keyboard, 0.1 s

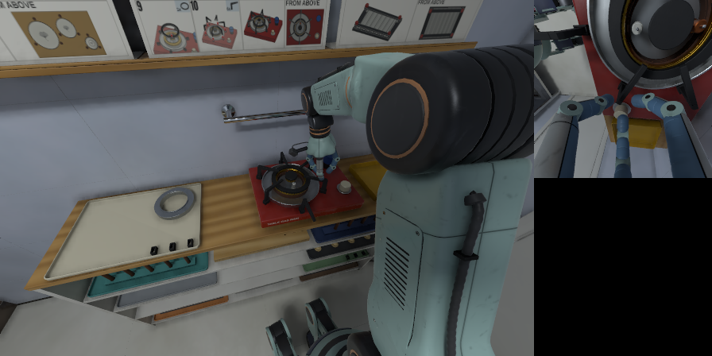R 193 436 467, 23 97 -8, 32 0 95, 29, tips 0 -23 147, 19 11 146, -19 11 146. Base. Head -23 45. Camera 584, 0 71 71, 100 0 0

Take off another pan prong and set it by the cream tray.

> x1
